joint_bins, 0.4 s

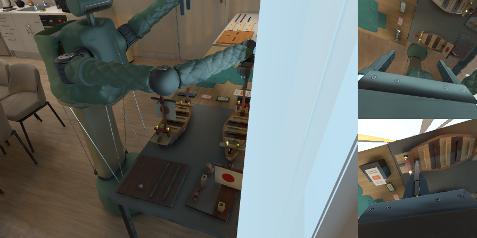R joints 94 9 -93 75 -86 88 -116, 861 149 252, 0 0 -100, 2 -100 0, 11. L joints 130 51 -88 120 -51 105 -98, 523 198 623, 0 0 -100, 14 -99 0, 110. Torso joints 696. Camera 1043 -1044 907, -36 73 -58, 92 39 -8

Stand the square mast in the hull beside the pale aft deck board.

127 128 127 128 126 127 128 0 128 128 128 128 128 128 128 255 128
